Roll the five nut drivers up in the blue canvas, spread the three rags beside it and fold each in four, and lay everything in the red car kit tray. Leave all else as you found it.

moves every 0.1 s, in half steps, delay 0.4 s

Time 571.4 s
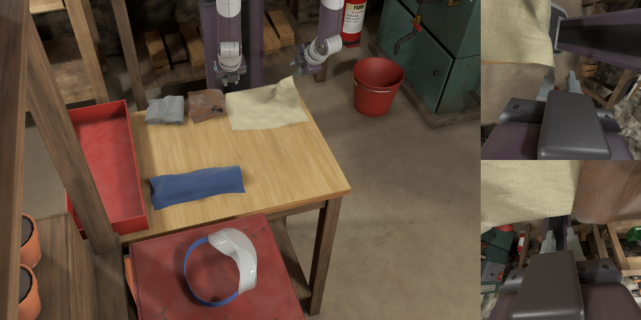C548 R482766574496590544403507478025e482646553 L538766590466580550480442579026e554654574

R499472492489476491503 L501470490482502490500
R501480483491474492500 L501480480485502490500
R505482475491474492500 L500482472486502491504
R507484470491472492500 L500482463486502491500
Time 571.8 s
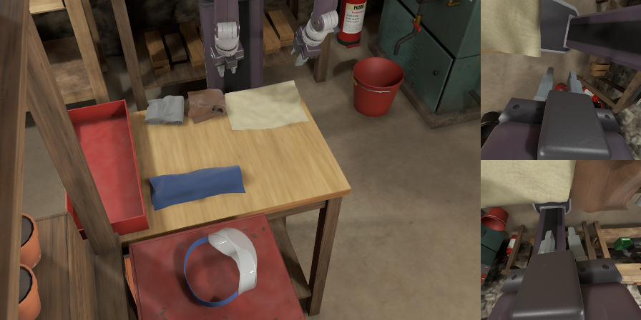C548 R480755573495594534407508464029e481633558 L538755591474589538478457587030e551637579

R506486465491470492500 L501484459486502491500
R507486461491470492500 L500486453486502491500
R509488458491470492503 L500488450488502492500
R511492457492470494500 L500492450488502492500
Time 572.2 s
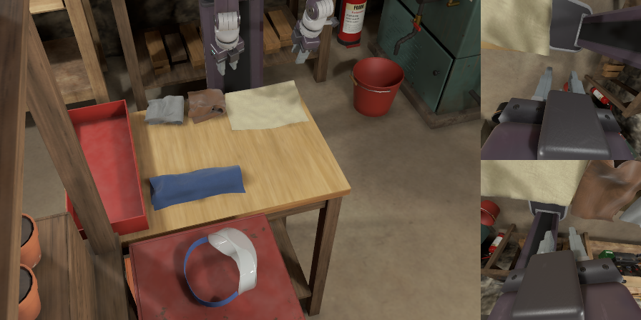C548 R481751569495596526416511446032e480627561 L538751585481594527476469592034e548629582

R509494458492470494503 L501492449490500494503
R509494461494470492500 L502494454491500495500
R508496462495472493500 L501496459491500495500
R507498464495472496500 L501498462493500496500
